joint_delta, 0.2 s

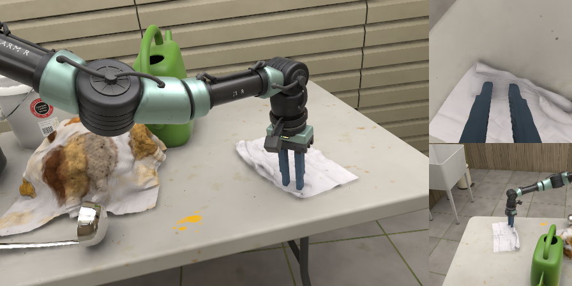R joints -104 -58 112 52 54 -80 -21, 423 -412 15, 10 -1 -99, 14 99 0, 20. Torso joints 571. Camera -149 -588 444, 75 47 -47, 47 -87 -12

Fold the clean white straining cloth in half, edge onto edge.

R499501500497500503499492
